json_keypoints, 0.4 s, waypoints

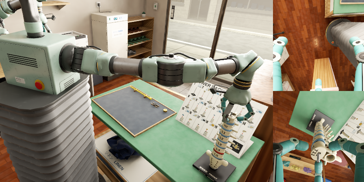R 130 -822 308, 0 0 -100, 88 -48 0, 48, tips 0 -32 133, 28 16 133, -28 16 133. L 344 293 454, 0 0 -100, 0 -100 0, 142, tips 0 82 147, 71 -41 147, -71 -41 147. Base. Camera -592 -663 778, 82 28 -49, 34 -94 3
{"right": {"points": [130.3, -821.7, 427.9, 100.2, -806.0, 308.0, 159.5, -838.2, 307.9], "thumb": [0.0, -31.6, 132.8], "index": [27.7, 15.9, 133.1], "middle": [-27.5, 15.8, 132.8]}, "left": {"points": [344.3, 292.8, 574.3, 344.1, 211.8, 454.3, 344.0, 373.9, 454.3], "thumb": [0.0, 82.0, 146.6], "index": [71.1, -41.1, 146.5], "middle": [-71.1, -41.0, 146.5]}, "base": [0.0, 0.0, 0.000]}

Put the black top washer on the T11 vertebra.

{"right": {"points": [146.0, -800.8, 489.3, 114.4, -788.2, 369.4, 176.9, -814.0, 369.2], "thumb": [0.0, -31.4, 132.6], "index": [27.8, 16.1, 133.0], "middle": [-27.7, 15.3, 132.7]}, "base": [0.0, -0.1, 0.000]}
